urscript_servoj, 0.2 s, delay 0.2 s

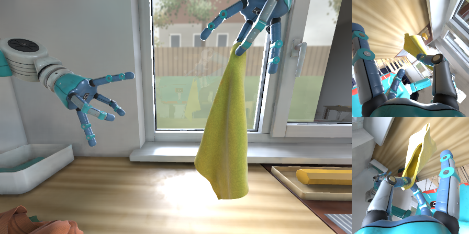R joints 99 61 -64 99 120 -81 -114, 443 -125 379, 1 42 -91, -100 3 1, 0, tips 0 -8 120, 78 0 121, 0 5 119, -75 0 122. L joints 66 68 -60 103 -47 52 31, 461 143 250, -2 -83 -55, 100 -2 -1, 39, tips 0 26 123, 96 0 108, 0 -27 124, -96 0 108. Torso joints 399. Base. Head 0 12. Camera 171 0 304, 98 0 -21, 0 -100 0
servoj([1.7256, 1.0697, -1.1173, 1.7345, 2.1025, -1.4200, -1.9983]) # right
rq_move(255) # right
set_thumb([0.000, -0.008, 0.120]) # right
set_index([0.078, 0.000, 0.121]) # right
set_middle([0.000, 0.005, 0.119]) # right
set_ring([-0.075, 0.000, 0.122]) # right
servoj([1.1489, 1.1834, -1.0450, 1.7969, -0.8125, 0.9099, 0.5344]) # left
rq_move(176) # left
set_thumb([0.000, 0.026, 0.123]) # left
set_index([0.096, 0.000, 0.108]) # left
set_middle([0.000, -0.027, 0.124]) # left
set_ring([-0.096, 0.000, 0.108]) # left
set_torso([0.399])
set_base([0.000, 0.000, 0.0000])
set_head([-0.0001, 0.2082])

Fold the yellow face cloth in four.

servoj([1.8015, 1.0052, -1.1657, 1.6853, 2.0608, -1.5432, -1.9641]) # right
set_thumb([0.000, 0.004, 0.112]) # right
set_middle([0.000, -0.013, 0.106]) # right
servoj([1.0050, 1.0737, -1.0028, 1.7692, -0.7583, 0.8025, 0.3975]) # left
rq_move(178) # left
set_index([0.096, 0.000, 0.109]) # left
set_middle([0.000, -0.026, 0.123]) # left
set_ring([-0.096, 0.000, 0.109]) # left
set_base([0.000, 0.000, 0.0005])
